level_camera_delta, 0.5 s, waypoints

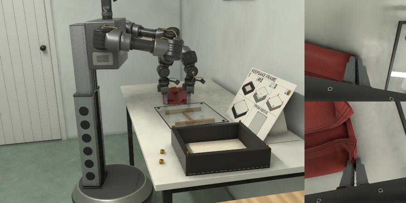R 66 619 1991, 7 99 10, -2 11 -99, 6. L 208 620 1987, -7 99 11, -2 11 -99, 4. Base. Camera 639, -1 29 96, 100 4 0

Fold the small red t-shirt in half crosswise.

R500457499500498500501 L500457499500499500498 B500500500
